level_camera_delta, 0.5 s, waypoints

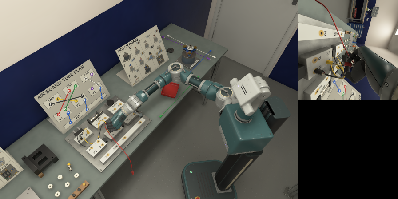R -246 1156 705, -81 58 12, -15 0 -99, 2, tips 17 32 108, 19 54 106, 6 45 63, -10 43 55, -22 42 51. Base. Camera 2100, 0 79 62, 100 0 0

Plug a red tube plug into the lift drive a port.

R417524565500500500498t502513493i501493498r500499501l500500500 B500501500
